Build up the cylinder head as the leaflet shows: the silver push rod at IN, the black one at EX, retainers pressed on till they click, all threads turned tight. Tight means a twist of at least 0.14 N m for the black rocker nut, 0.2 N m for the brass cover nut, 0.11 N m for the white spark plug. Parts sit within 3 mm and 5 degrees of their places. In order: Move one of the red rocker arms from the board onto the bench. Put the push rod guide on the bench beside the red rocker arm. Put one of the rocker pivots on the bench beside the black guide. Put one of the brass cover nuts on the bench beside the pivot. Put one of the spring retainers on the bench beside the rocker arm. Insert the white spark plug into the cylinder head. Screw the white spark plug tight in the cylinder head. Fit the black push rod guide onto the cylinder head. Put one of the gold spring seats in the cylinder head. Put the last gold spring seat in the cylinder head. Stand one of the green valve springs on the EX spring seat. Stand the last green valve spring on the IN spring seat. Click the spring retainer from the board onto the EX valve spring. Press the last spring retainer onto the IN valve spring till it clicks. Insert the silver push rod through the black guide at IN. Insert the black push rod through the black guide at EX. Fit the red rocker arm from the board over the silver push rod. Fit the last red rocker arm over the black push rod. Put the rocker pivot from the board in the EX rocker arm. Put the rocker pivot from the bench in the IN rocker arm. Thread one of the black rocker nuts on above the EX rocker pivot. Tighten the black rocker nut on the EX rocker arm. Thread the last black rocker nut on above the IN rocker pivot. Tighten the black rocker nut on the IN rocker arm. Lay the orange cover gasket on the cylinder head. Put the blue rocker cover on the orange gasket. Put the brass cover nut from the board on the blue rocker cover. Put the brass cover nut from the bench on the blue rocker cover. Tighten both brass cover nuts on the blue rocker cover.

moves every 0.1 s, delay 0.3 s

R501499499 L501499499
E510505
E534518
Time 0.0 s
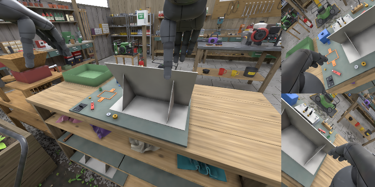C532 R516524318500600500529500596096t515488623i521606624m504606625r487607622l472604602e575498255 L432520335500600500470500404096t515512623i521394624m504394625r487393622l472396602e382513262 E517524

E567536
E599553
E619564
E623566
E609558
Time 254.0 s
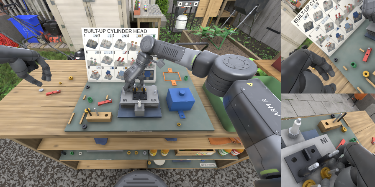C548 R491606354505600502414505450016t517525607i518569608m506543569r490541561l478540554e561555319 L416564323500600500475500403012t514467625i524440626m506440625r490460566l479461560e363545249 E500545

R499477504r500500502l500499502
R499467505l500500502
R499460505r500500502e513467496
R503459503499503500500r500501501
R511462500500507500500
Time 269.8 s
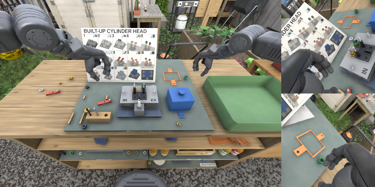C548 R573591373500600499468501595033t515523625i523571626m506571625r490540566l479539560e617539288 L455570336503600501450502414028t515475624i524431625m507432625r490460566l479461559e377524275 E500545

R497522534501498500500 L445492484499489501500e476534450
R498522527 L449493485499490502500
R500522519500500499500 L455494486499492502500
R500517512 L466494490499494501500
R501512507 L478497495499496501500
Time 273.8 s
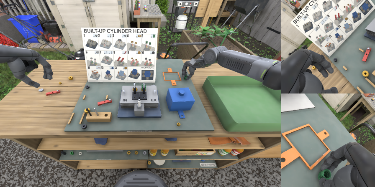C548 R570615391500600500466500594015t515531625i524559626m506562625r490541557l479541552e604552303 L416563323500600500474500403028t515475624i524431625m507432625r490460566l479461559e363543249 E500545

hold
Rt501513496r500501499
R501499505i499492497
R501496505
R499489503500499500500
R494482501e516478486
R485477497500497500500e515473486
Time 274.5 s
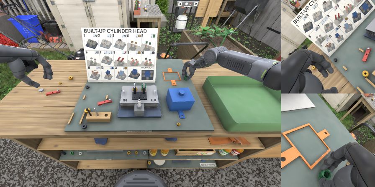C548 R570615391500600500466500594015t515531625i524559626m506562625r490542556l478542551e604552303 L416563323500600500474500403028t515475624i524431625m507432625r490460566l479461559e363543249 E500545

R472477491499494500500
R460479484499492500500
R451481480500491500500
R447483478500490499500e506475489
R446484477499489500500e501475494
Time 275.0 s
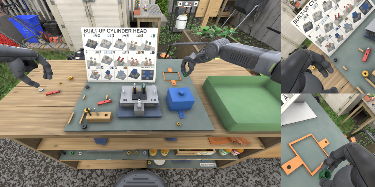C548 R562604387500600500460500592015t515531624i524559626m506562625r490543556l478542551e605545302 L416563323500600500474500403028t515475624i524431625m507432625r490460566l479461559e362543248 E500545

R446484478499489500500
R446484478499490500500
R447485478499490500500
R446484478500489500500t503513496m500494497e491477499
R445483477500489500500e488476500
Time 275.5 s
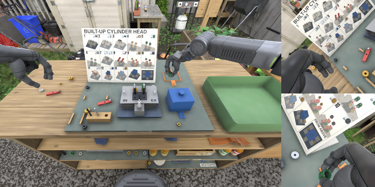C547 R534595374500600500444500583015t515531624i524559626m506562625r490543556l478542551e600538304 L416564323500600500474500403028t515475624i524431625m507432625r490460566l479461559e363543249 E500545

R447484477499490500500e485477501
R450486479499490501500e483477501
R453491481499491501500
R463498486500493500500
R476506492500495500500
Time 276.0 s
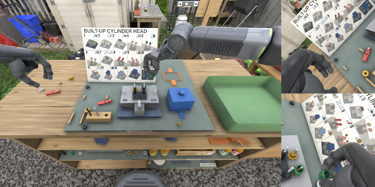C548 R506585360501600500429500571015t516530624i524559626m506562625r490543556l478542551e588531309 L416563323500600500474500403028t515475624i524431625m507432625r490460566l479461559e363543249 E500545

R488509497
R496509500
R499506502
R500504503
hold
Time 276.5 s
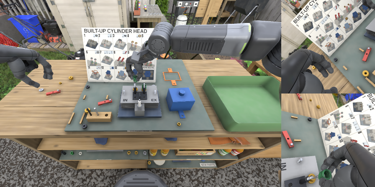C548 R492586353500600500423500564015t516531624i524559626m506562625r490543556l478542551e582531312 L416564323500600500474500403028t515475624i524431625m507432625r490460566l479461559e363543249 E500545

L500501502
hold
R499501503499500501500
R499501504499500502500
R499504504499500503500
R500508504499500503500
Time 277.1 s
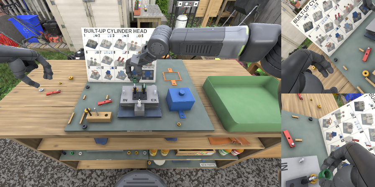C548 R492588353500600500423500564015t516531624i524559626m506562625r490543556l478542551e582532312 L416564323500600500474500403028t515475624i524431625m507432625r490460566l479461559e363543249 E500545

R499513503499500502500t501513497
R499517503
R499517503
R499515503
R500513503e507491495
